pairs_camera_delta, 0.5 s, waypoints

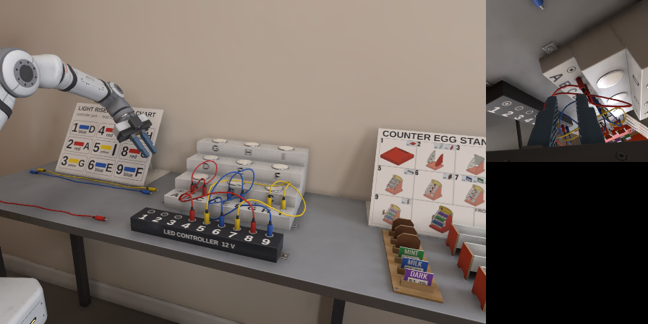R -303 -33 1008, 57 82 0, 61 -43 66, 19. Base. Camera 427, 3 -96 -29

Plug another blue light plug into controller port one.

position x=-46 y=+97 z=+61 rotation rx=-20.6 ry=-13.3 rz=-15.3 | base forward=+0 left=+0 turn_left=+0.0
